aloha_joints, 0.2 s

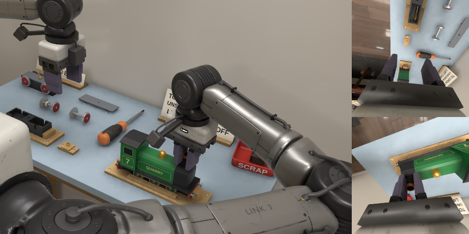R joints 83 43 -81 113 87 -96 76, 474 -173 952, 0 1 -100, 10 99 1, 18. L joints 97 39 -85 112 98 -96 -17, 472 148 1031, 0 0 -100, 100 1 0, 58. Torso joints 428. Base. Camera -183 -438 1499, 77 35 -53, 47 -88 10
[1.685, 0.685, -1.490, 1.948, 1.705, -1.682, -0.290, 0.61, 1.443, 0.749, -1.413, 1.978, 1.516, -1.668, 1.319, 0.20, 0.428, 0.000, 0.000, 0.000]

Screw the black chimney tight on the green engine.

[1.685, 0.685, -1.489, 1.948, 1.705, -1.682, -0.290, 0.61, 1.424, 0.751, -1.389, 1.979, 1.511, -1.676, 1.813, 0.01, 0.429, 0.000, 0.000, 0.000]
